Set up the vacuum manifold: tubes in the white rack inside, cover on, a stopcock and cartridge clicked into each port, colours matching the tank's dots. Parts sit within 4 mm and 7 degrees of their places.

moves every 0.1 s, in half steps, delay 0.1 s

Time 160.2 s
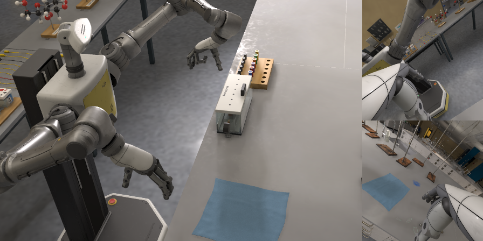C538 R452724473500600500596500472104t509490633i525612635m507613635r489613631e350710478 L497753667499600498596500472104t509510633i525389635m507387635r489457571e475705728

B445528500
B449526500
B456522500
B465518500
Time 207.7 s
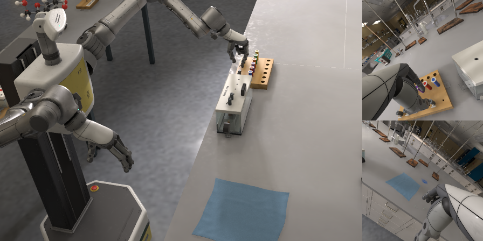C538 R429724496500600500596500472104t509490633i525612635m507613635r489613631e326710501 L540776700500600500400500506011t515469634i517430636m507453580r489457571e446704756

L499550506
L498528502
L498510502
hold
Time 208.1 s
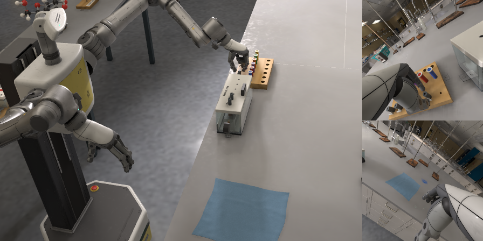C538 R429724496500600500596500472104t509490633i525612635m507613635r489613631e326710501 L540786702500600500400500506011t515469634i517430636m507453580r489457571e447707757

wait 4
L498498500
hold
L498498500
hold
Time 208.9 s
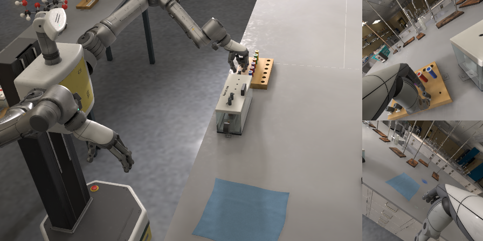C538 R429724496500600500596500472104t509490633i525612635m507613635r489613631e326710501 L540786701500600500400500506011t515469634i517430636m507453580r489457571e447707757

hold
L498500500t500498500i499502500
L498502498t501495500i500505500
Li500506500
Lt501495500i501506500
L498500502t501496500i501506500
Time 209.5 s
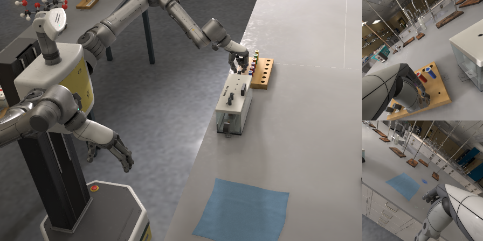C538 R429724496500600500596500472104t509490633i525612635m507613635r489613631e326710501 L540786701500600500400500506005t516465634i517435636m507453580r489457571e448707756

Lt501496500i501506500
Lt500497499i500504498
Lt501492497i502510496m500500498r500499498
Lt501486495i502515494m500500496r500500497
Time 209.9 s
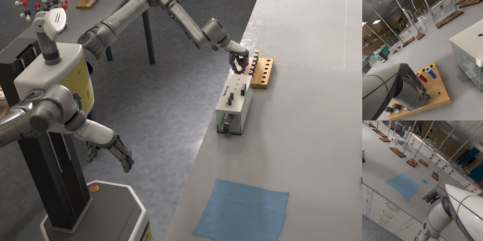C538 R428724496500600500596500472104t509490633i525612635m507613635r489613631e326710501 L540786701500600500400500506002t516463635i517437636m507453580r489457571e448707756

Lt502484494i503515494r500500497
L498496502t502481493i503518493m500500497r500500497
L498480502t503470487i506529486m500500497r500500497
L498460500t504465483i507535481m500500497r500500497
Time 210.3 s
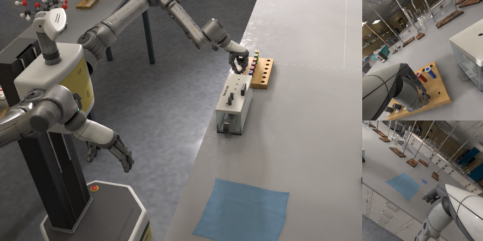C538 R429724496500600500596500472104t509490633i525612635m507613635r489613631e326710501 L540786701500600500400500506000t517462634i518438635m507453576r489456567e447707756

L495432489t504464482i507536480m500500497r500499497
L494414479t504464482m500500497r500499497e492462483
L492404463500498500500t504464482m500500497r500499497e495456473
L489406449t504464482m500500497r500499497e502458466
